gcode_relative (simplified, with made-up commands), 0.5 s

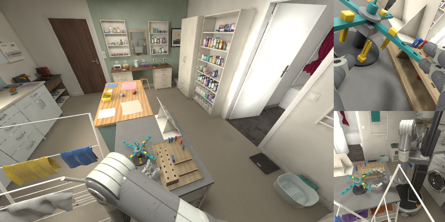R 405 397 962, 97 -3 -22, 8 -89 45, 112, tips 0 -72 176, 30 65 178, 0 63 178, -30 125 157. Base. Camera 27 170 1738, 80 12 -58, 14 -99 0

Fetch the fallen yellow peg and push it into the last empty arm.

G91 G1 X-14.9 Y17.6 Z-14.9 A7.1 B-1.2 C-0.2 S74.9
M100 (thumb) 0.0 13.1 0.2
M100 (index) 0.0 -17.9 0.0
M100 (middle) 0.0 -18.2 0.0
